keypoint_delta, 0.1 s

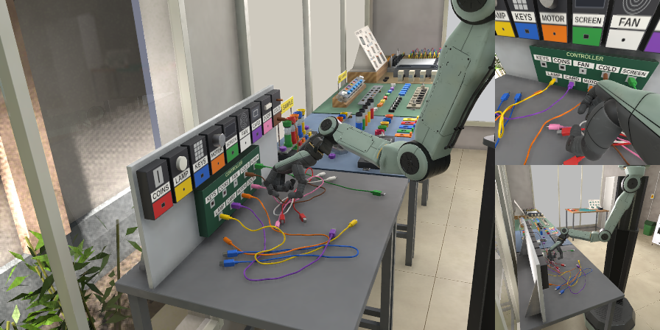R 62 634 1304, -22 86 -47, -89 2 45, 15, tips 22 33 128, 23 80 130, 8 52 90, -13 48 80. Base. Camera 1550, -3 36 93, 100 8 0

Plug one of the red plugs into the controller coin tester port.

R488512488506499498513501492t500500500i500500500m500500500r500500500 B500500500
